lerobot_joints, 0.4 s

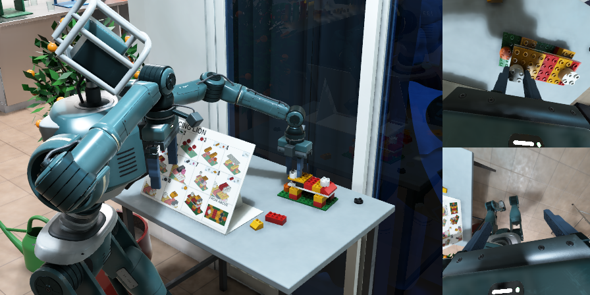R joints 130 54 -84 123 -48 107 -104, 277 -200 436, 1 1 -100, 1 -100 -1, 110. L joints 87 63 -109 63 99 -70 66, 488 523 96, 0 0 -100, 92 -39 0, 30. Torso joints 378. Base. Camera 668 -1256 988, -22 89 -41, 97 23 -3
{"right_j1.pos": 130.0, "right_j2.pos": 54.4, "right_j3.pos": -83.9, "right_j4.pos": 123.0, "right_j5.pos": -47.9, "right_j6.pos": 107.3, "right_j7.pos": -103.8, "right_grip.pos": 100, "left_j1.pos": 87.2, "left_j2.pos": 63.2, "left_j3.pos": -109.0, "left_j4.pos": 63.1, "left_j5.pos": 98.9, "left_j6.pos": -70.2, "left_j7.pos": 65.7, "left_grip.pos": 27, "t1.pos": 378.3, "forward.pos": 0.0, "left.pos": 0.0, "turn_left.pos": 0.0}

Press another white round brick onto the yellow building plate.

{"right_j1.pos": 130.0, "right_j2.pos": 54.0, "right_j3.pos": -83.9, "right_j4.pos": 122.5, "right_j5.pos": -47.9, "right_j6.pos": 107.4, "right_j7.pos": -103.9, "right_grip.pos": 100, "left_j1.pos": 86.5, "left_j2.pos": 63.1, "left_j3.pos": -108.9, "left_j4.pos": 63.0, "left_j5.pos": 99.0, "left_j6.pos": -69.8, "left_j7.pos": 65.6, "left_grip.pos": 0, "t1.pos": 376.8, "forward.pos": 0.2, "left.pos": 0.0, "turn_left.pos": 0.0}
